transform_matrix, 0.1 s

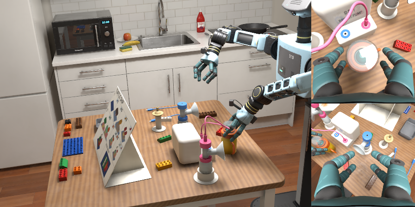R 506 -111 261, 53 37 -76, 58 -82 0, 36, tips 18 -26 131, 19 26 131, -19 26 131, -19 -26 131. L 466 163 102, 52 -27 -81, -46 -89 0, 87, tips 19 51 131, 19 -52 131, -19 -51 131, -19 51 131. Base. Camera 1009 1531 880, -15 -91 -40, -98 19 -6
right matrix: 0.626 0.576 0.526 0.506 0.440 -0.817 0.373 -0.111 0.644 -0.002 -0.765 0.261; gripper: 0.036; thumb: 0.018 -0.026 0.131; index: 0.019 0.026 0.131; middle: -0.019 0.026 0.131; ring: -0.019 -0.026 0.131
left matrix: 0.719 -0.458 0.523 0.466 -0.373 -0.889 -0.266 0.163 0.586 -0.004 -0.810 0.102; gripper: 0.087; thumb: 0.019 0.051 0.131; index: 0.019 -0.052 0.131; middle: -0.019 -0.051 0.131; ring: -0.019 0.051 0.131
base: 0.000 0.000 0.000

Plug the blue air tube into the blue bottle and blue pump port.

right matrix: 0.627 0.576 0.525 0.506 0.439 -0.817 0.373 -0.111 0.644 -0.003 -0.765 0.261
left matrix: 0.718 -0.459 0.523 0.466 -0.373 -0.888 -0.268 0.163 0.588 -0.003 -0.809 0.102; gripper: 0.065; thumb: 0.019 0.039 0.131; index: 0.019 -0.041 0.131; middle: -0.019 -0.040 0.131; ring: -0.019 0.041 0.131
